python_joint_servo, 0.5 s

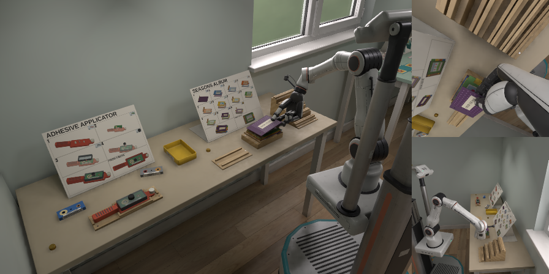R joints 4 16 107 9 87 35, 529 171 92, -21 93 -30, 1 -31 -95, 0, tips 19 58 175, 31 75 179, 7 76 178, -14 61 79, -31 59 72. Torso joints 378. Base. Camera -716 944 924, 80 -25 -54, -32 -95 -4
arm.servo_j([0.062, 0.284, 1.870, 0.160, 1.525, 0.615])
arm.gripper.move(0.000)
arm.move_thumb(0.019, 0.058, 0.175)
arm.move_index(0.031, 0.075, 0.179)
arm.move_middle(0.007, 0.076, 0.178)
arm.move_ring(-0.014, 0.061, 0.079)
arm.move_little(-0.031, 0.059, 0.072)
torso.move(0.378)
base.move(0.000, 0.000, 0.000)

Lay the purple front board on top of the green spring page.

arm.servo_j([0.066, 0.287, 1.863, 0.156, 1.545, 0.608])
arm.move_thumb(0.022, 0.094, 0.158)
arm.move_index(0.029, 0.053, 0.170)
arm.move_middle(0.007, 0.058, 0.167)
arm.move_ring(-0.015, 0.060, 0.080)
